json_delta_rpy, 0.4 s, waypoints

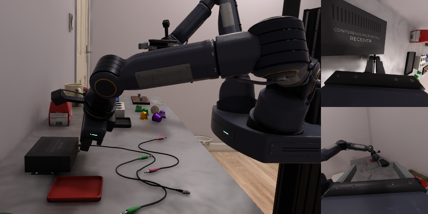R 397 -119 1074, 40 91 -7, 92 -40 1, 110. L 607 237 826, 26 -54 -80, -1 -83 56, 7. Camera 537 958 1058, -15 -97 -18, -99 14 6

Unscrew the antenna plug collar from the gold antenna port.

{"right": {"position": {"x": -0.2, "y": 0.0, "z": 0.1}, "rotation": {"roll": 0.0, "pitch": -0.1, "yaw": 0.0}}, "left": {"position": {"x": -2.1, "y": 2.2, "z": -2.3}, "rotation": {"roll": -20.3, "pitch": 0.3, "yaw": 0.0}, "grip": 0.00}}
